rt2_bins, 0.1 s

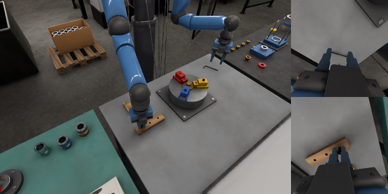R 622 -137 50, 0 0 -100, 10 -99 0, 12. L 299 375 118, 0 0 -100, -59 -81 0, 46. Base. Camera 1010 -177 715, -64 10 -76, 17 99 -1

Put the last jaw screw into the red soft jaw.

0 128 128 133 128 128 128 255 128 128 128 128 128 128 131 128 128 128
